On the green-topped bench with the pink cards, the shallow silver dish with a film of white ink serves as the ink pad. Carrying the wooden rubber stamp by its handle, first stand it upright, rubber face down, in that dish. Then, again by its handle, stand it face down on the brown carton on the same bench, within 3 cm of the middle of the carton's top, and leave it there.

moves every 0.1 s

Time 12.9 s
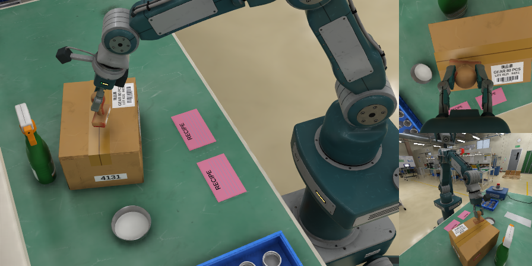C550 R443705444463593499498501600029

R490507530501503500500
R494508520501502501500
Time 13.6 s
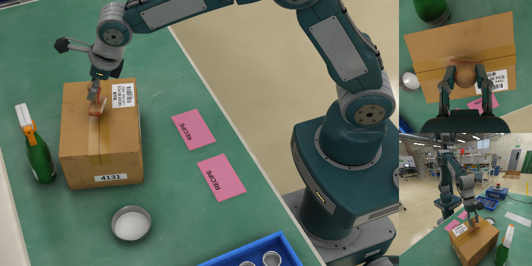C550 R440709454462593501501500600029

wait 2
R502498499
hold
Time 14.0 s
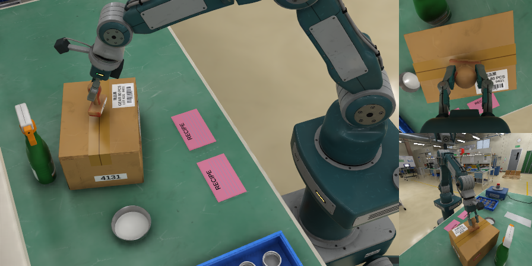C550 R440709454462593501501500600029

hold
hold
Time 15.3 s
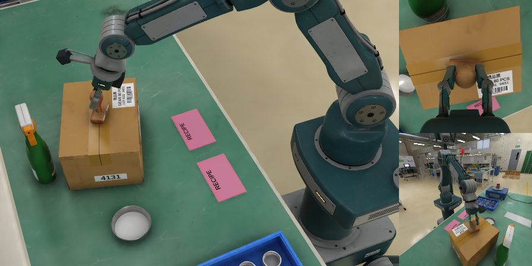C550 R440715452463593504501496600030

R501499500500500500540
hold
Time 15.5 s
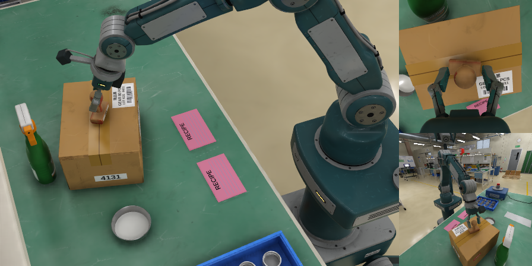C550 R440715452463593504501496600058

hold
hold
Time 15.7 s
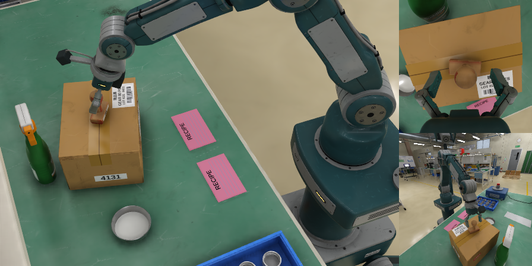C550 R440715452463593504501496600070

R503495500
R505488500
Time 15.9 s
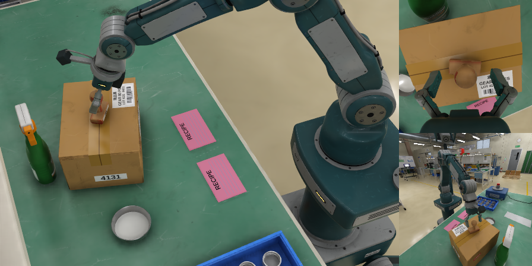C550 R441714452463593504501496600070

R510479499
R515471498
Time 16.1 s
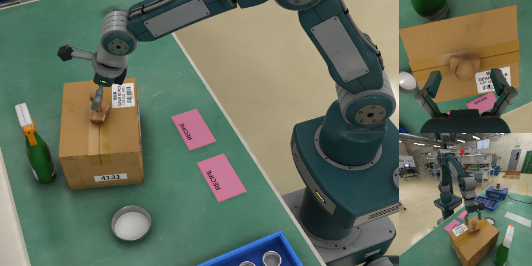C550 R442711452463593504501496600070

R522467497
R528467497500500498500
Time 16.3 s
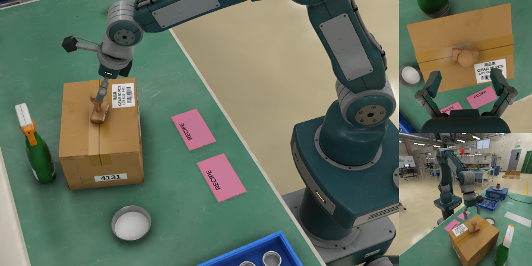C550 R447704452462593504501496600070

R530470496
R530474496500500498500
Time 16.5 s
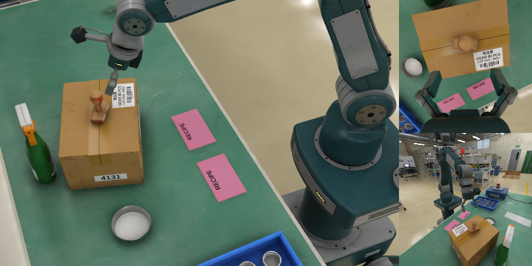C550 R453697451464593505501496600070

R526479497500500498500
R519485498
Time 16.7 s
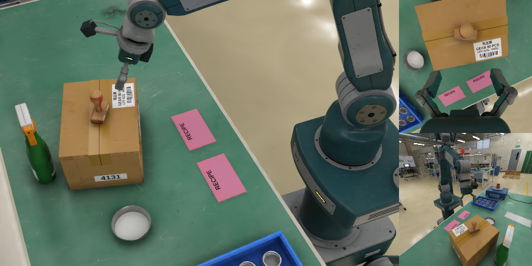C550 R459693450465594505501495600070

R511491499
R505495500
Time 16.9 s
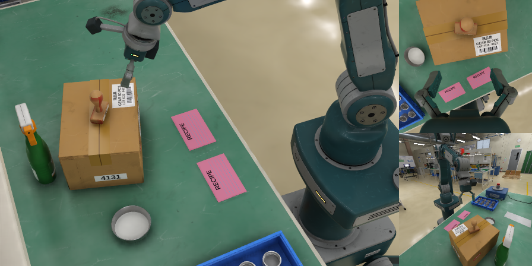C550 R461691450465594505501495600070

hold
hold
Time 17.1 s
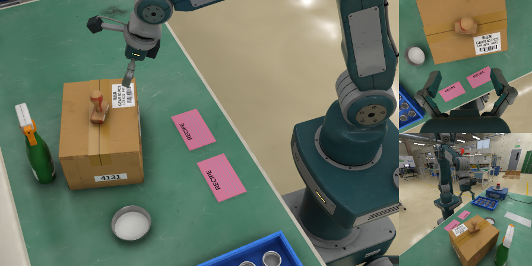C550 R462691450466594505501495600070

hold
hold
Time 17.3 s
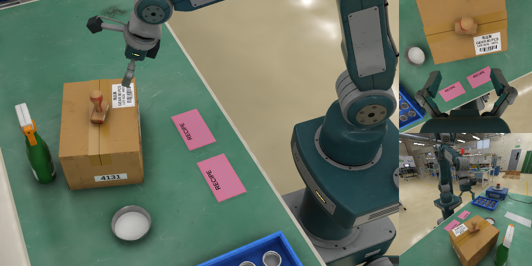C550 R462691450466594505501495600070

hold
hold
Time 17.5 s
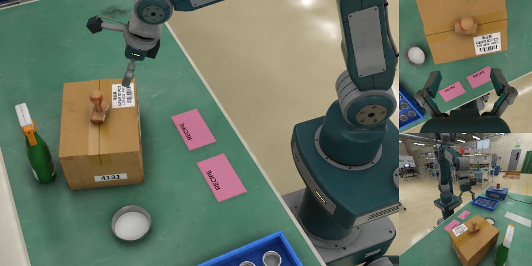C550 R462691450466594505501495600070

hold
hold
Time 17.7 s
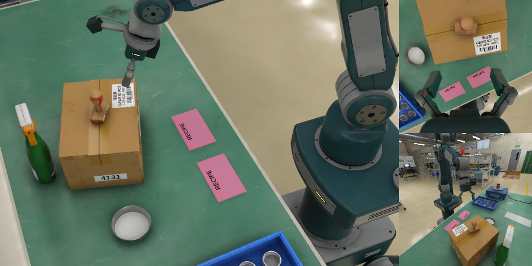C550 R462691450466594505501495600070

done
